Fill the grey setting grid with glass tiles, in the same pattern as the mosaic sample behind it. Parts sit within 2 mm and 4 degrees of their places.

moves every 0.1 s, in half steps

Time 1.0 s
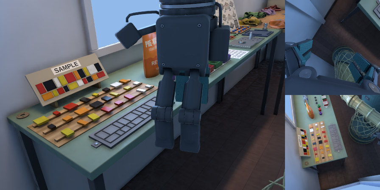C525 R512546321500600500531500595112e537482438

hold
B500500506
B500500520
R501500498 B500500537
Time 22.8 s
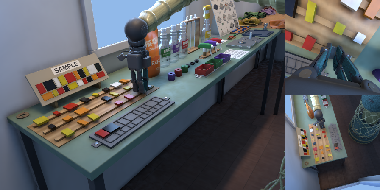C525 R491596471500600500554500584017e574506552

hold
R500498496
R498488488500502500500
R494476476
R487472450500504500500
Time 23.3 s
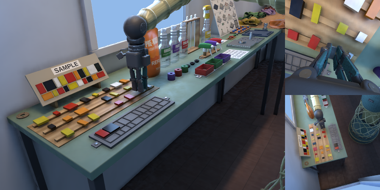C525 R490593468500600500555500583017e572505551

R479474424500504500500e447490459
R473482412500504500500
R473490410500504500500
R475494410
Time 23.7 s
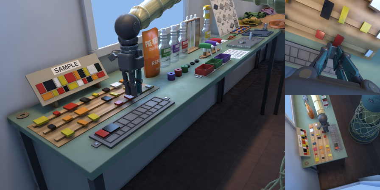C525 R484590449500600500558500581017e559502540

R475496412500504500500
R473500410
R473502410500504502500
R475504410e445504433
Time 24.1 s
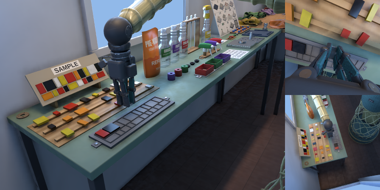C525 R478590430500600501560499580017e546500526

R475506410498504500500
R477512418498504500500
R481514432500504502500
R489514456500504502500
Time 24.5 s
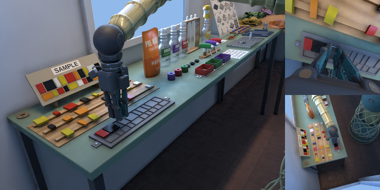C525 R474592413500600501563500578017e535501512

R494512476
hold
R498502498
hold
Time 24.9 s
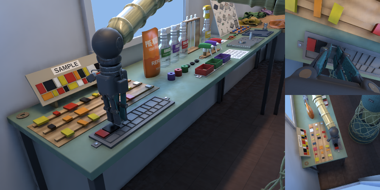C525 R473594411500600500563500578017e534502509

hold
hold
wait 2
R500502500500502500500
R500508502
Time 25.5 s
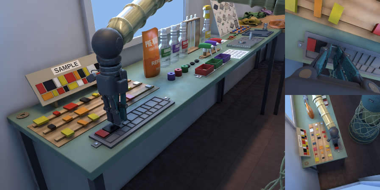C525 R473594411500600500564500577017e533502509

R500510500
R500508500500500500510
R500502500500500500505
hold
